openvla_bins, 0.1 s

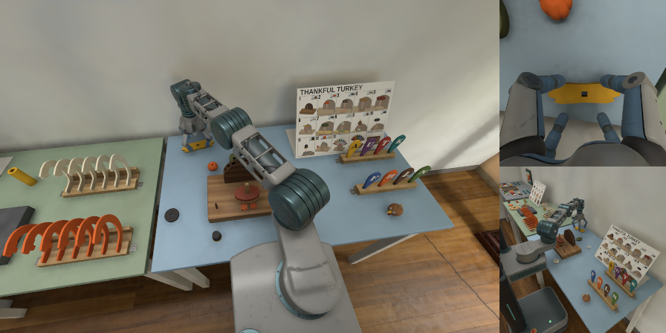R -244 -122 949, -2 56 83, -89 -38 24, 87, tips 0 -53 157, 54 0 157, 0 53 157, -54 0 157. Base. Head -7 54. Camera 742, 0 -59 -81

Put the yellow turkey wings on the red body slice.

128 128 128 128 128 128 139 128 128 128 128 128 128 128 128 128 128 128 128 128 128 128 128 128
